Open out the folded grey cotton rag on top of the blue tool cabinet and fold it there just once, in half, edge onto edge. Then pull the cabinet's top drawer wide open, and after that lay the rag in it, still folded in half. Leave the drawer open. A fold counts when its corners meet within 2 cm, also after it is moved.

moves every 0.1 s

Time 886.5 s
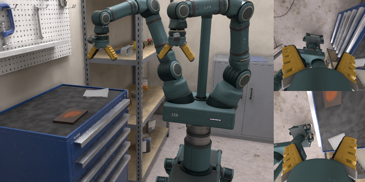C516 R460558584500600500405500532087e519498643 L542549531500600500405500532087e617500571

R500500500500500500495
R499505505500501500500
R498512512500503500486
R496521521500506500500
R494530529500508500478
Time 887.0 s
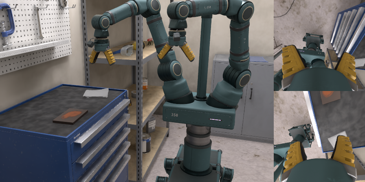C516 R459565590500600500407500537070e520497645 L542549531500600500405500532087e617500571

R493536535500509500500
R493539538500510500488
R493540540500511500500
R493539538500510500488
R493540539500510500500
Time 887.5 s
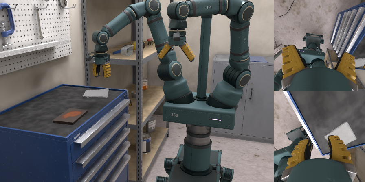C516 R455585610500600500415501553043e520498647 L542549531500600500405500532087e617500571

R493540538500511500489
R493538538500511501500
R493536536501510501494
R495531531501508500500
R496523522500506500500
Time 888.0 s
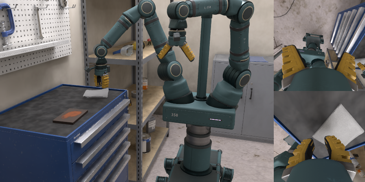C516 R452604628500600500426500567030e514499644 L542549531500600500405500532087e617500571

R497513513
R499505506
hold
hold
R500502500
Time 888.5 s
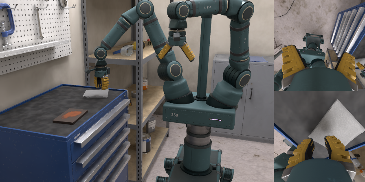C516 R451606630500600500427500568030e512500644 L542549531500600500405500532087e617500571

R501508500
R501515500
R501518500
R500517501
R500511501
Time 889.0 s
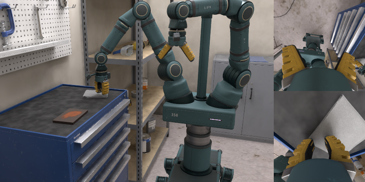C516 R452614630500600500427500569030e508502641 L542549531500600500405500532087e617500571

hold
hold
hold
R500501499
R500502499
R500503500
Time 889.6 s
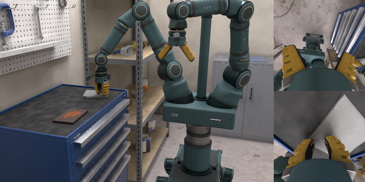C516 R452614630500600500427500568030e507502641 L542549531500600500405500532087e617500571

R500504500
R500505500
R500504500
R500504500
R500500500
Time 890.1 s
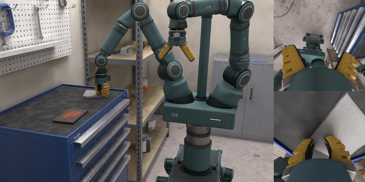C516 R452616630500600500427500568030e506503640 L542549531500600500405500532087e617500571

R500499500500500500497
hold
hold
hold
hold
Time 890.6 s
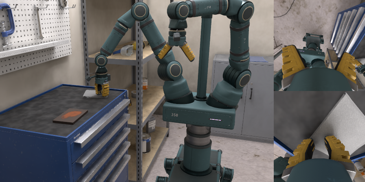C516 R452616630500600500427500568029e506503640 L542549531500600500405500532087e617500571

R500501500
R500502499501501500500
R500502491501503500500
R500501481500505500500
R500501472500507500500
R499501466500509500500
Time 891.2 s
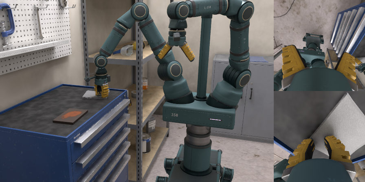C516 R452616625500600500431500572028e505503638 L542549531500600500405500532087e617500571

R499501464500509500500
R499501465500509500500
R500501465500509500500
R500501464500509500500
R500501464500509500500
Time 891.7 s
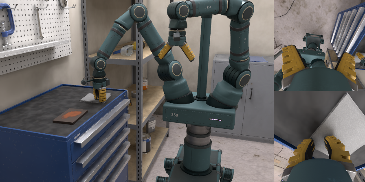C516 R451616606500600501445500583028e502505632 L542549531500600500405500532087e617500571

R500502465500509500500
R500501470500508501500
R500501475500506501500
R499501486
R499501495500501500500
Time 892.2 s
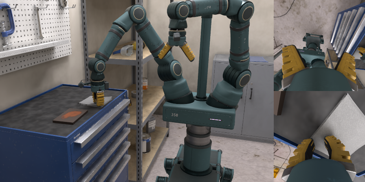C516 R451616592500600501455499589028e500507626 L542549531500600500405500532087e617500571

hold
hold
R500502500
R500502500500500500490
R500502500500500500490
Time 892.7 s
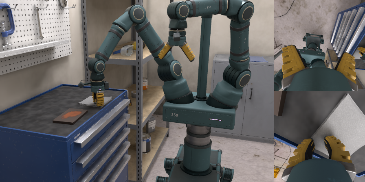C516 R451616592500600501455499589028e499507626 L542549531500600500405500532087e617500571

R500502500500500500490
hold
R500502501500500500490
R500501501500500500490
hold
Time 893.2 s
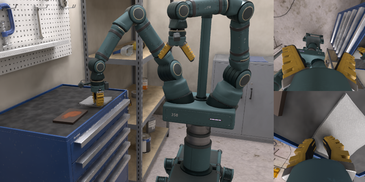C516 R451616592500600500455500589021e499507626 L542549531500600500405500532087e617500571

hold
R499502500500500500497
hold
R500501501500500500494
R500500501500500500494
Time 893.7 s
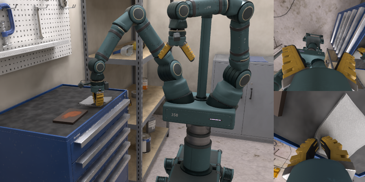C516 R451616592500600500455500589004e499507626 L542549531500600500405500532087e617500571

hold
R500499500
R500499500
R500498500
hold
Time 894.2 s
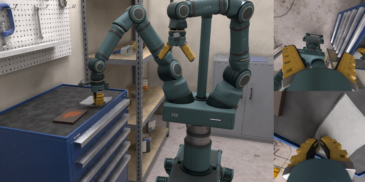C516 R451616592500600500455500589004e500507626 L542549531500600500405500532087e617500571

hold
hold
R500501500500500500504
R500502500500500500495
hold
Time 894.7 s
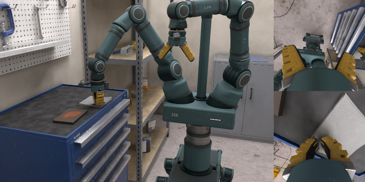C516 R451616592500600500455500589008e500507626 L542549531500600500405500532087e617500571

R500500500
R500499500
R500498500
hold
R500499499
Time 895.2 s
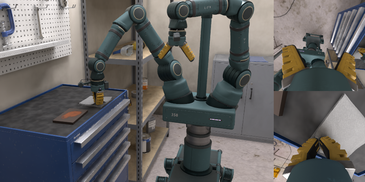C516 R451616592500600500455500589000e500507626 L542549531500600500405500532087e617500571

hold
hold
hold
hold
hold
hold
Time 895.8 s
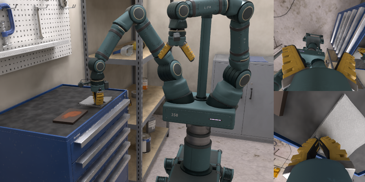C516 R451615592500600500455500589000e500507626 L542549531500600500405500532087e617500571

hold
hold
R499492503501495500500
R497484505501489501500
R494475509501483502500
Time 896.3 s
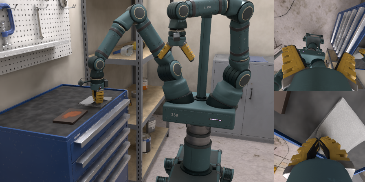C516 R451612593499600501449499586000e501505628 L542549531500600500405500532087e617500571

R491471511502478502500
R485471513502476502500
R479474514502476502500
R473477516502475502500
R469482516502475503500
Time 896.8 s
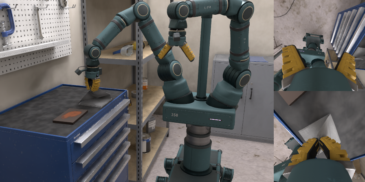C516 R442598600495600503418494557000e505503634 L542549531500600500405500532087e617500571

R466487516502475503500
R463493515502476502500
R462500513502476502500
R462505512502475503500
R464511510502475503500
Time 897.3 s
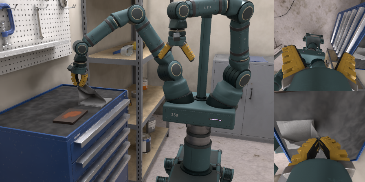C516 R425595607490599502403490520000e498507631 L542549531500600500405500532087e617500571

R465516508502475503500
R469522505501476503500
R472526503501476503500
R478528500502476502500
R484529497502477502500
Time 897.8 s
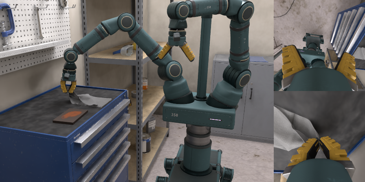C516 R408605610485599500404486476000e486517627 L542549531500600500405500532087e617500571

R489525496501481503500
R493521497501485502500
R497511499501491501500
R499504499
hold
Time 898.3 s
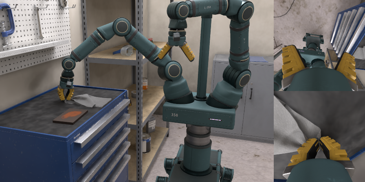C516 R404616609483599498415484451000e481522627 L542549531500600500405500532087e617500571

hold
hold
R500499500499500500512
R500499500499500500522
R500499501
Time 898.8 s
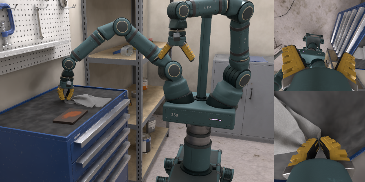C516 R404615608483599497414484451009e481522627 L542549531500600500405500532087e617500571

R500497500
R500489500
R502482499500502500500
R509479496500512499500
R517480492499523498500
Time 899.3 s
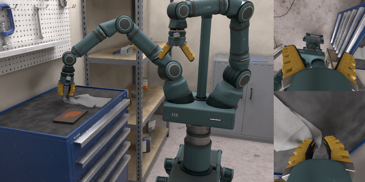C516 R406608607484599499409484461024e484519627 L542549531500600500405500532087e617500571

R523488489498530498500
R525495489497534498500
R525498489497535497500
R526499488497536497500
R526499488498536497500
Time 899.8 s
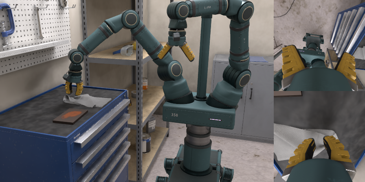C516 R419605601488599502403488522024e492512625 L542549531500600500405500532087e617500571

R526499488498536497500
R526498488497536497500
R526498488497536497500
R526498489497536496500
R527499488497536496500
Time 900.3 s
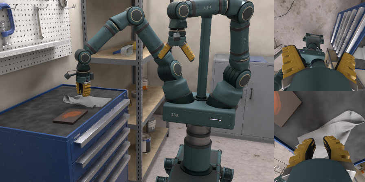C516 R433604595496600503436495576024e498508624 L542549531500600500405500532087e617500571

R525499488497534497500
R523499489498532498500
R518499492498525498500
R512499495499518498500
R506500497499510499500
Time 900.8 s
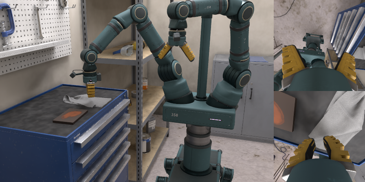C516 R443604591500600501476499597024e502506625 L542549531500600500405500532087e617500571

hold
hold
hold
R500507499503500500500
R501514498506501501500
R501520497507502502500
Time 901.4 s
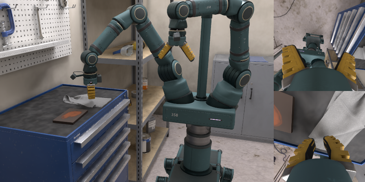C516 R443607590499600504478496597024e501506622 L542549531500600500405500532087e617500571

R501522497508503502500
R501518497507502501500
R500514498504501501500
R500510499502501501500
R499508500
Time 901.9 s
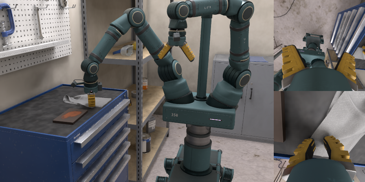C516 R443616589497599514481486597024e498510614 L542549531500600500405500532087e617500571

R493504499500505500500
R485502498500510500500
R481502498500512500500
R482502499500511500500
R489502500500507500500
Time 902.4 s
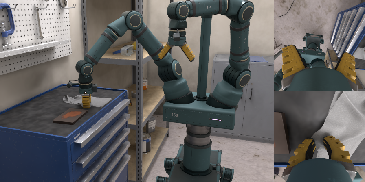C516 R437616588499599514494486599023e495513610 L542549531500600500405500532087e617500571

hold
hold
hold
R499502501497500500500
R499503502493500500490
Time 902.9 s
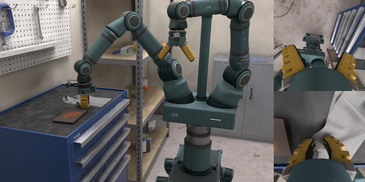C516 R436616588500599512498488599023e494514611 L542549531500600500405500532087e617500571

R499503505494500500490
R500502507498500500490
R500501508500500500490
R500501507500500500492
R500500505500500500492
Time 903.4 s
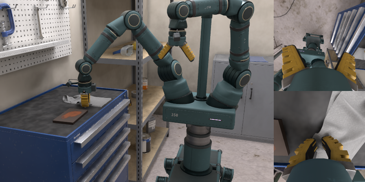C516 R435617591499600507498493600014e494513614 L542549531500600500405500532087e617500571

R500499503500500499492
hold
R500499500500500500500
R500499500
hold
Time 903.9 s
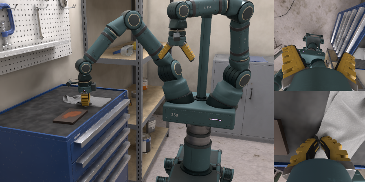C516 R435616592500600507498493600006e494513615 L542549531500600500405500532087e617500571

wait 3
R500501500500500500503
R500502500500500500495
hold
hold
R500499500
